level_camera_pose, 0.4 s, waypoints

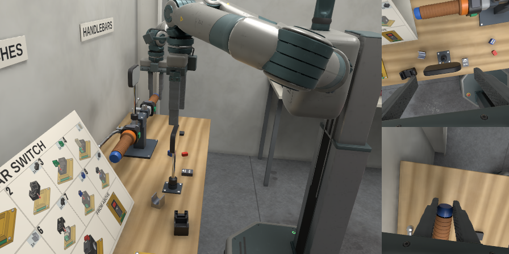R -132 437 1373, 1 100 2, 100 0 -10, 30. L -20 307 832, 0 100 -1, 10 1 99, 119. Base. Camera 553, 2 39 92, 100 -6 0
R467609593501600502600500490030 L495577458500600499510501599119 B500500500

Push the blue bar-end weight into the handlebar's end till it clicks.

R467609593500600500600500490000 L495577457500600500510500599119 B500501501
